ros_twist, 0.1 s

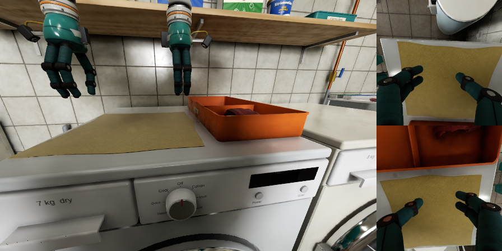R 556 -59 110, -1 0 -100, -100 3 1, 63, tips 0 -41 146, 12 40 147, -12 40 146. L 559 192 108, -1 -1 -100, 100 -2 -1, 64, tips 0 41 146, 12 -39 147, -12 -40 147. Base. Head -10 18. Camera 190 -16 119, 94 -16 -31, -17 -99 0

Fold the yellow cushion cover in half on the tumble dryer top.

right_twist: {linear: {x: 0.073, y: 0.019, z: -0.043}, angular: {x: -0.01, y: -0.02, z: -0.04}}
right_gripper: {position: 0.063}
right_thumb: {thumb_x: 0.000, thumb_y: 0.000, thumb_z: 0.000}
right_index: {index_x: 0.000, index_y: 0.000, index_z: 0.000}
right_middle: {middle_x: 0.000, middle_y: 0.000, middle_z: 0.000}
left_twist: {linear: {x: 0.080, y: 0.017, z: -0.035}, angular: {x: -0.01, y: -0.01, z: -0.05}}
left_gripper: {position: 0.064}
left_thumb: {thumb_x: 0.000, thumb_y: 0.000, thumb_z: 0.000}
left_index: {index_x: 0.000, index_y: 0.000, index_z: 0.000}
left_middle: {middle_x: 0.000, middle_y: 0.000, middle_z: 0.000}
cmd_vel: {linear: {x: 0.000, y: 0.000}, angular: {z: 0.00}}
head: {pan: 0.00, tilt: 0.00}
